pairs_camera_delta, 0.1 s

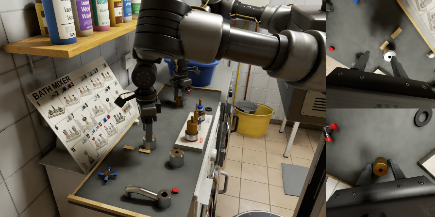R 81 -41 1178, 1 88 47, 54 39 -75, 52. L -52 81 823, 1 89 46, -20 -45 87, 61. Base. Camera 1407, -1 -88 -47

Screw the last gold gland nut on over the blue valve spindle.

R: position x=+0 y=+0 z=+0 rotation rx=-0.1 ry=-0.1 rz=+0.1 grip=-23 | L: position x=+3 y=-8 z=+31 rotation rx=+0.2 ry=-0.1 rz=+0.1 | base forward=+0 left=+0 turn_left=+0.0
